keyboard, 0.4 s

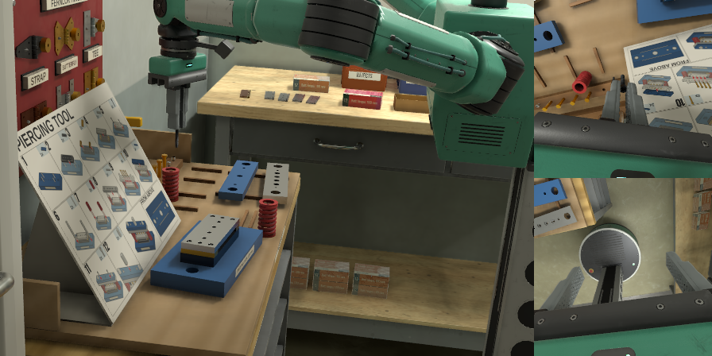R 139 225 1873, 0 100 -1, 16 1 99, 110. L -142 353 1388, 0 100 0, -53 0 -85, 8. Base. Camera 566, 2 31 95, 100 -6 0

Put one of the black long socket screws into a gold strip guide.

L> d11 r10 s80 q16 x8
